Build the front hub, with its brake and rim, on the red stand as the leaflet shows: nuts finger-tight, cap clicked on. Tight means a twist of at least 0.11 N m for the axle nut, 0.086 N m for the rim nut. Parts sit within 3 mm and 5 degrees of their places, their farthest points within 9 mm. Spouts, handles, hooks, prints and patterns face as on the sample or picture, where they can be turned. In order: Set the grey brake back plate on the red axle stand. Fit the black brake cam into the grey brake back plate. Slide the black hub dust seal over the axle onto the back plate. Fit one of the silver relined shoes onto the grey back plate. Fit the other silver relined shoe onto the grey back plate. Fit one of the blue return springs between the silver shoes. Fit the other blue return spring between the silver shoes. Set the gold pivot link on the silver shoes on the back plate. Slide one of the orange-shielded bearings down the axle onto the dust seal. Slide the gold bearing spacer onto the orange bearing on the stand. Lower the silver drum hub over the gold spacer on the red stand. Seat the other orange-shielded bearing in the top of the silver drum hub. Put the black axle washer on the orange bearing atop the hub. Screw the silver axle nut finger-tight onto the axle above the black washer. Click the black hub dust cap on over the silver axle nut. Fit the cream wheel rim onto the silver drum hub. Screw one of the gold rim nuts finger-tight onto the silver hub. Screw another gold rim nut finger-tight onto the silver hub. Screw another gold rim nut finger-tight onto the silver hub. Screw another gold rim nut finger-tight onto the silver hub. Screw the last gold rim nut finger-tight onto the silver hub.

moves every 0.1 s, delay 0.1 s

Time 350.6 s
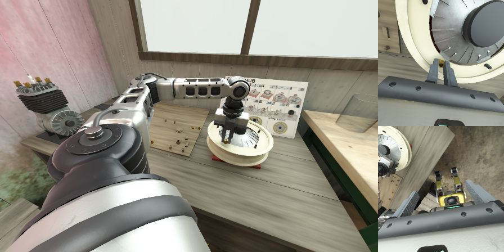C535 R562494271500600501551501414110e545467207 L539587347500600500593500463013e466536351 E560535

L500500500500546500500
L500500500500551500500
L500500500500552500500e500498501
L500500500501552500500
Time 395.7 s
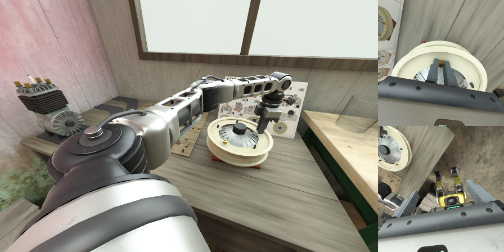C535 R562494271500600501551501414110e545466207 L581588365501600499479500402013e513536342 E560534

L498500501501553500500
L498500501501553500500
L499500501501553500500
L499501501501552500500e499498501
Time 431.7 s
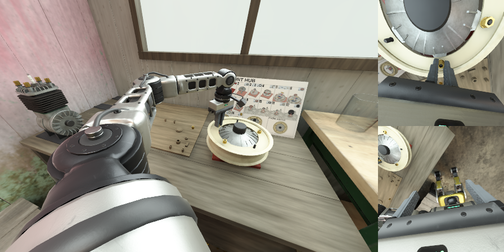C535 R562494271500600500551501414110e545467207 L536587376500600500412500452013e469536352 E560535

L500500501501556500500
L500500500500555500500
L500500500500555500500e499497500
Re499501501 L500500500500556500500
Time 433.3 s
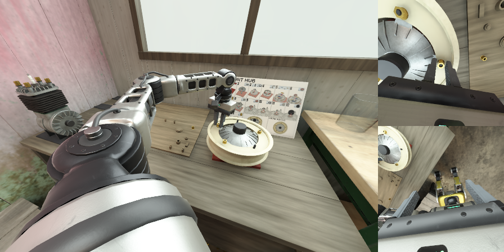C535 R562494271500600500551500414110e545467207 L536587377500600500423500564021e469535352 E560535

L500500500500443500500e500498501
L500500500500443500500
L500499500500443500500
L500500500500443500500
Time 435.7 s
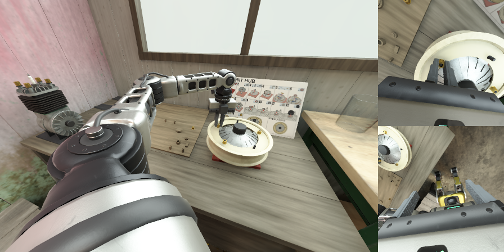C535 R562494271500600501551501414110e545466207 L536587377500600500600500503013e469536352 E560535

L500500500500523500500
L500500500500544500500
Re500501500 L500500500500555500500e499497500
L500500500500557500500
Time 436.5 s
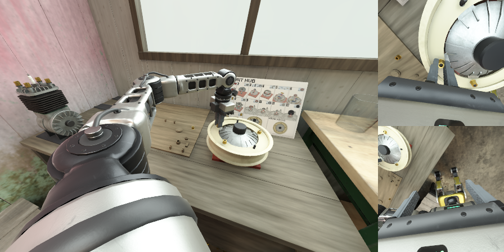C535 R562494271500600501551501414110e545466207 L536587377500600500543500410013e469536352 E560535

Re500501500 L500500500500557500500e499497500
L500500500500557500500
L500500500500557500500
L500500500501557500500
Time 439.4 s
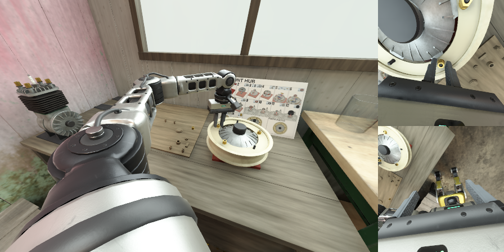C535 R562495271500600501551501414110e545466207 L536588377500600500403500475021e469536352 E560535

L500500500500443500500
L500499500500443500500
L500500500500443500500
L500500500500443500500
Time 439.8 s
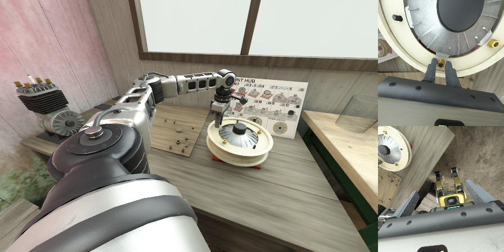C535 R562494271500600501551501414110e545466207 L536588377500600500455500411021e469536352 E560535

Re500501500 L500500499500443500500e500498500
L500500500500443500500
L500500500500443499500
L500501500499442499500
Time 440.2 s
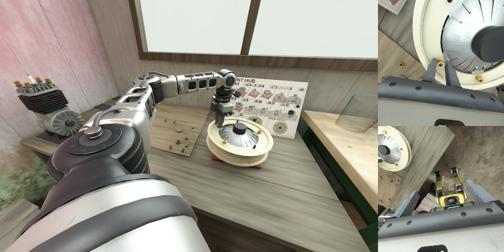C535 R562494271500600501551501414110e545466207 L536587377500600500536500407021e469536352 E560535

L500500500499442500500e499499500
L500500500500443500500
L500500500500443500500
L500500500500455500500
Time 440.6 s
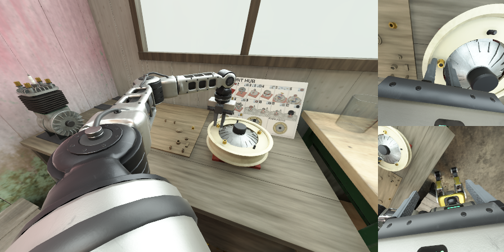C535 R562495271500600501551501414110e545466207 L536588377500600500593500464021e469536352 E560535

L500500500500478500500
L500500500500494500500
hold
L500500500500500500479
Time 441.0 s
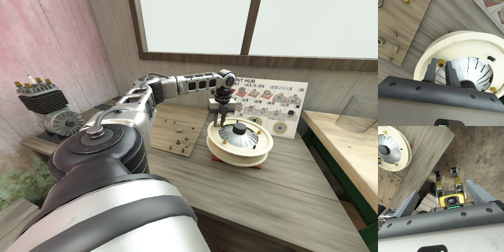C535 R562494271500600501551501414110e545466207 L536588377500600500600500504021e469536352 E560535

hold
hold
hold
L500500500500513500500
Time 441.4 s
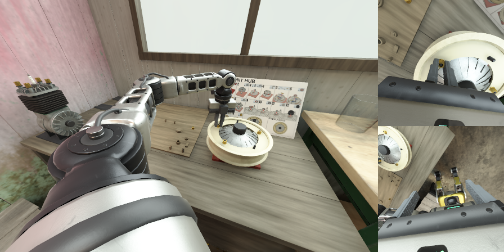C535 R562494271500600501551501414110e545466207 L536588377500600500600500505013e469536352 E560535

Re500501500 L500500500500535500500e500497500
L500500500500551500500
L500500500500556500500
L500500500500557500500
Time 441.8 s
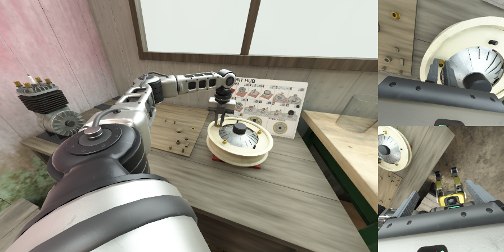C535 R562494271500600501551501414110e545466207 L536588377500600500593500462013e469535352 E560535

L500500500500557500500
L500500500500557500500
L500500500500558500500e499498501
L500500500500558500500
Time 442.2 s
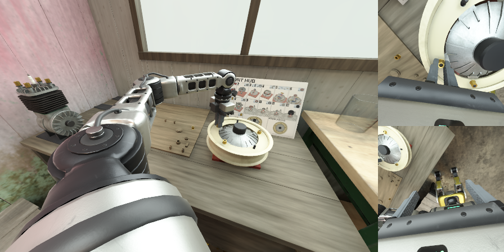C535 R562494271500600501551501414110e545466207 L536588377500600500534500406013e469536352 E560535

L500500500501557500500
L500500500501557500500
L500500500500557500500
L500500500500557500500e499498501
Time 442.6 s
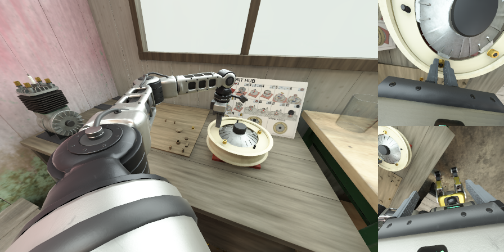C535 R562494271500600501551501414110e545466207 L536588377500600500453500412013e469536351 E560535

L500500500501557500500
L500500500501557500500
L500500500500557500500
L500500500500558500500
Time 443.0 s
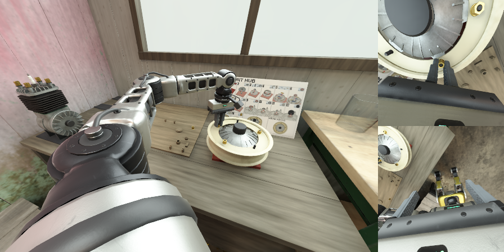C535 R562494271500600501551501414110e545466207 L536588377500600500403500476013e469536351 E560535

L500500500500558500500e499498500
L500500500500557500500
L500500500500557500500
L500500500500545500500
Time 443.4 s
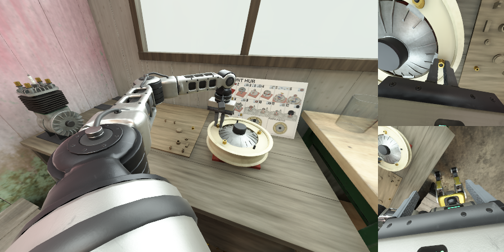C535 R562495271500600501551501414110e545466207 L536588377500600500417500556013e469536352 E560534

L500500500500522500500
L500500500500506500500
hold
hold
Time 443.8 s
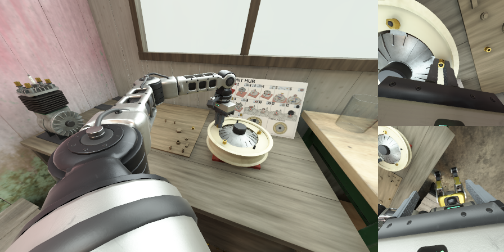C535 R562495271500600501551501414110e545466207 L536588377500600500446500584013e469536352 E560535

L500500500500500500510
L500500500500500500508
hold
hold
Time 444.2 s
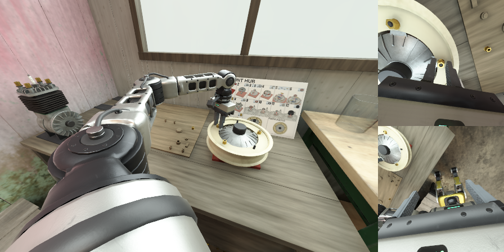C535 R562495271500600501551501414110e545466207 L536588377500600500447500584021e469536352 E560535

L500500500500487500500
Re500501500 L500500500500465500500e498497500
L500500500500449500500
L500500500500444500500
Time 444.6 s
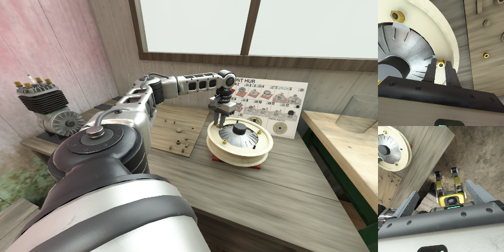C535 R562495271500600501551501414110e545466207 L536588377500600500435500576021e469536352 E560535

L500500500500443500500
L500500500500443500500
L500500500500443500500
Re500501500 L499500500500442500500e499497500
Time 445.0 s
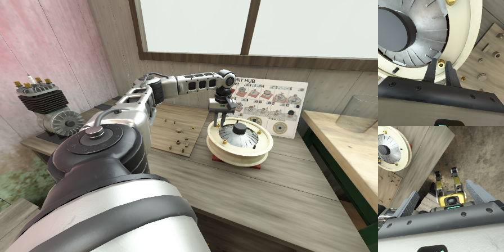C535 R562494271500600501551501414110e545466207 L537588377500600500400500495021e469536352 E560535

L500500500500442500500
L500500500500443500500
L500500500500443500500
L500500500500443500500
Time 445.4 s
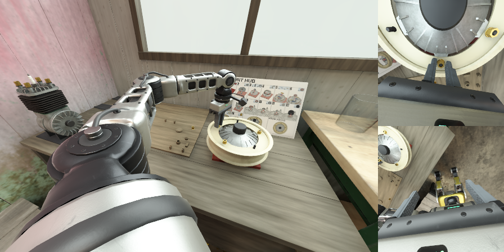C535 R562494271500600501551501414110e545466207 L536588377500600500437500422021e469536352 E560535

L500500500500443500500e499499501
L500500500500443500500
L500500500500443500500
L500500500499443500500
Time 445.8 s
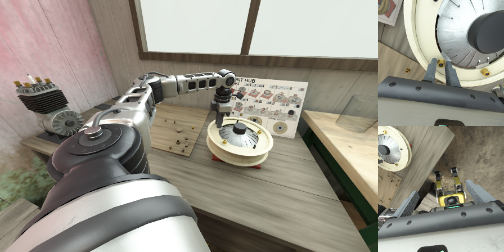C535 R562494271500600501551501414110e545466207 L536587377500600500516500401021e469536352 E560535

L500500500500442499500e500499501
L500500500500442500500
L500500500500443500500
L500500500500443500500
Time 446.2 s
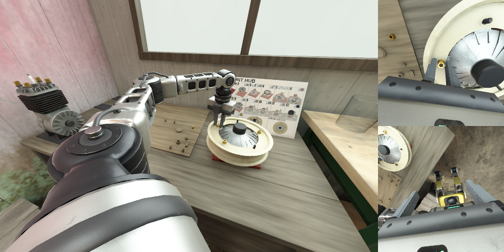C535 R562494271500600500551500414110e545467207 L536588377500600500584500446021e469536352 E560535

L500500500500455500500e499498500
Re500501501 L500500500500478500500
L500500500500494499500
hold
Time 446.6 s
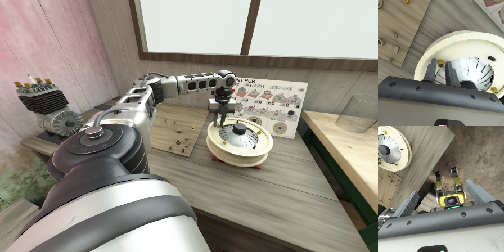C535 R562494271500600501551501414110e545466207 L536588377500600500600500504021e469536352 E560534

L500499500500500500479
hold
L500500500
hold
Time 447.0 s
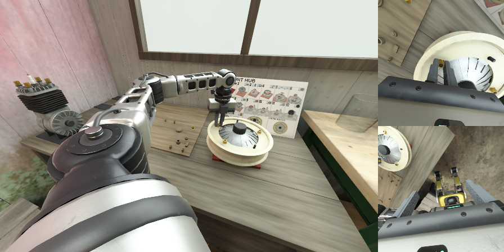C535 R562494271500600501551501414110e545467207 L536587377500600500600500505013e469536352 E560535

L500500500500513500500
L500500500500535500500
L500500500500551500500e500498501
L500500500500556500500
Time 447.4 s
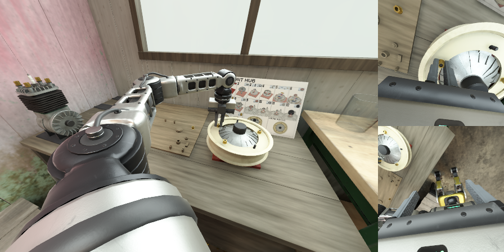C535 R562494271500600501551501414110e545467207 L536587377500600500598500482013e469536352 E560535

L500500500500557500500
L500500500500557500500
L500500500501557500500e500498501
L500500500501558500500
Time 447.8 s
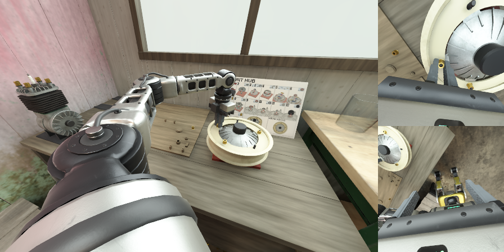C535 R562494271500600501551501414110e545466207 L536588377500600500544500410013e469536352 E560535

L500500500500558500500
L500500500500557500500
L500500500501557500500
Re500501500 L500500500501557500500e500498500
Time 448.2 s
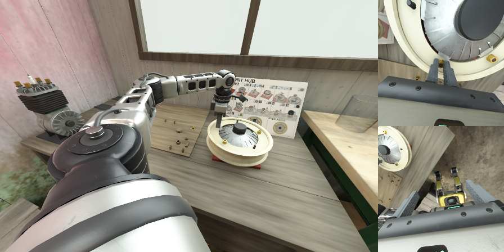C535 R562494271500600501551501414110e545466207 L536588376500600500463500407013e469536352 E560535

L500500500501557500500
L500500500501557500500
L500500500500557500500
L500500500500558500500
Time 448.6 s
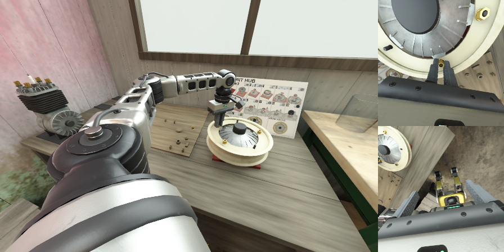C535 R562494271500600501551501414110e545466207 L536588376500600500406500465013e469536352 E560535

L500500500501558500500e499498500
Re500501501 L500500500501557500500
L500500500500557500500
L500500500500557500500e500500501
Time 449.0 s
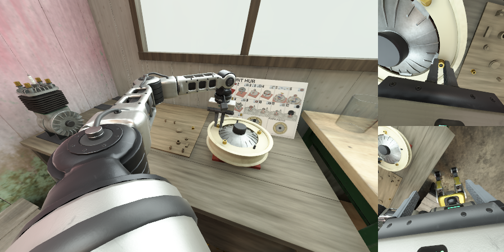C535 R562494271500600501551501414110e545466207 L536588377500600500412500547013e469536352 E560534

L500500500500545500500
L500500500500523500500
hold
hold
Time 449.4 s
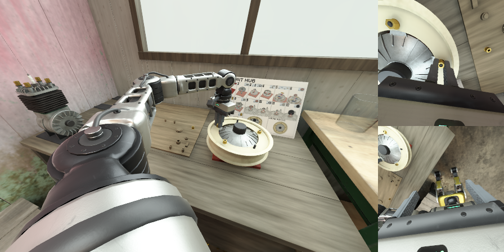C535 R562494271500600501551501414110e545467207 L536588376500600500446500584013e469536352 E560535

L500500500500499500510
L500500500500499500508
L500500500500496500500
L500500500500477500500
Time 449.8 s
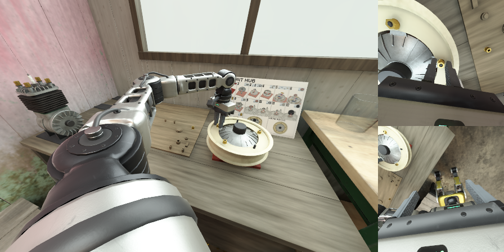C535 R562494271500600501551501414110e545467207 L536588376500600500445500584021e469536352 E560535

L500500500500456500500
L500500500500445500500e500499501
L500500500500443500500
L500500500500443500500
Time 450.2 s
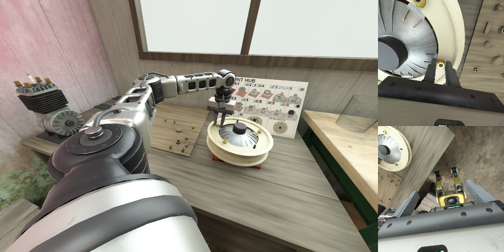C535 R562494271500600501551501414110e545466207 L536588376500600500406500535021e469536352 E560535

L500501500500443500500e500499501
L500500500500443500500
L500499500500443500500
L500500500500443500500
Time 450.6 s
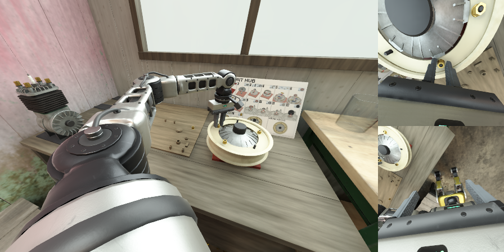C535 R562494271500600501551501414110e545467207 L536588376500600500407500464021e469536352 E560535

L500500500500442500500e500499501
L500500500500442500500
L500500500500443499500
L500501500500443500500
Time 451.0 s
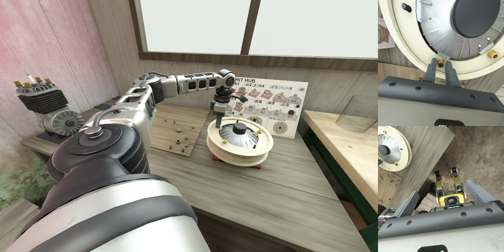C535 R562494271500600501551501414110e545466207 L536588376500600500465500406021e469536352 E560535

L500500500500443500500e500498501
L500500500500443500500
L500499500500443499500
L500500500499443500500
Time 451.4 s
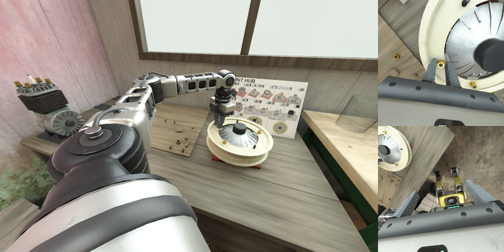C535 R562494271500600501551501414110e545466207 L536588377500600500555500416021e469536352 E560535

L500500500499443500500
L500500500500443500500e499498501
L500500500500446500500
L500500500500466500500
